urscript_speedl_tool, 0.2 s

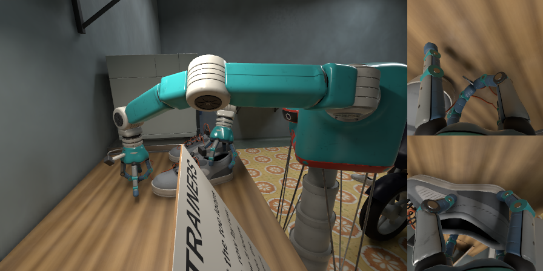R 39 302 628, -21 91 -36, 90 3 -44, 84, tips 0 -50 123, 56 0 123, 0 47 123, -56 0 123. L -226 335 577, 0 100 -1, -97 0 -23, 0, tips 0 5 111, 83 0 119, 0 -7 111, -75 0 122. Base. Camera 364, -1 30 95, 100 3 0

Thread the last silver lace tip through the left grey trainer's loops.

speedl(in_tool([0.000, 0.000, 0.000, 0.00, 0.00, 0.00]), a=5) # right
rq_move(116) # right
set_thumb([0.000, 0.000, 0.000]) # right
set_index([0.005, 0.000, 0.000]) # right
set_middle([0.000, 0.000, 0.000]) # right
set_ring([0.000, 0.000, 0.000]) # right
speedl(in_tool([-0.002, 0.000, 0.078, 0.00, 0.00, 0.00]), a=5) # left
rq_move(255) # left
set_thumb([0.000, 0.010, 0.010]) # left
set_index([0.000, 0.000, 0.000]) # left
set_middle([0.000, -0.010, 0.015]) # left
set_ring([0.000, 0.000, 0.000]) # left
set_base([0.000, 0.000, 0.00])
